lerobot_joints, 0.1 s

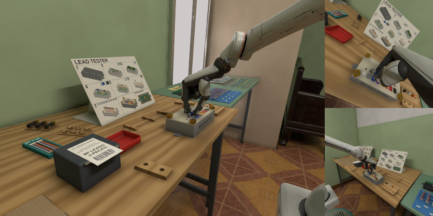R joints 31 -11 125 25 40 -63, 521 -166 79, 6 2 -100, 100 -4 6, 1, tips 21 51 176, 23 82 179, 9 64 89, -14 61 80, -31 59 72. Torso joints 319. Base. Camera 255 513 317, 49 -82 -31, -85 -52 2
{"j1.pos": 31.2, "j2.pos": -10.6, "j3.pos": 124.9, "j4.pos": 25.1, "j5.pos": 40.4, "j6.pos": -62.8, "grip.pos": 1, "thumb_x.pos": 20.9, "thumb_y.pos": 50.9, "thumb_z.pos": 176.2, "index_x.pos": 22.5, "index_y.pos": 82.4, "index_z.pos": 178.8, "middle_x.pos": 9.4, "middle_y.pos": 64.1, "middle_z.pos": 88.9, "ring_x.pos": -14.1, "ring_y.pos": 61.0, "ring_z.pos": 79.6, "little_x.pos": -31.0, "little_y.pos": 59.1, "little_z.pos": 72.1, "t1.pos": 319.1, "forward.pos": 0.0, "left.pos": 0.0, "turn_left.pos": 0.0}

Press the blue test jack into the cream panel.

{"j1.pos": 31.2, "j2.pos": -10.7, "j3.pos": 124.9, "j4.pos": 24.9, "j5.pos": 40.6, "j6.pos": -62.7, "grip.pos": 2, "thumb_x.pos": 21.9, "thumb_y.pos": 48.9, "thumb_z.pos": 175.2, "index_x.pos": 22.5, "index_y.pos": 84.4, "index_z.pos": 177.8, "middle_x.pos": 9.3, "middle_y.pos": 64.1, "middle_z.pos": 88.7, "ring_x.pos": -14.3, "ring_y.pos": 61.2, "ring_z.pos": 79.2, "little_x.pos": -30.6, "little_y.pos": 59.1, "little_z.pos": 72.4, "t1.pos": 319.4, "forward.pos": -0.1, "left.pos": 0.0, "turn_left.pos": 0.0}
